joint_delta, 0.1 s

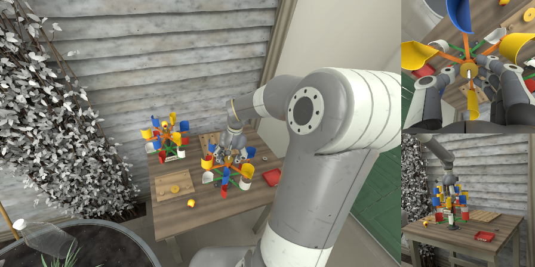R joints 19 15 21 116 -23 59 -75, 519 -2 221, 0 0 -100, 42 91 0, 39, tips 0 -30 177, 30 25 178, 0 32 180, -30 24 178. Torso joints 785. Base. Camera 23 154 841, 74 -3 -68, -4 -100 0

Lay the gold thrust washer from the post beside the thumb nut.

R500500500500500500500485t500505497i500502499m500493497r500502499 B500500500
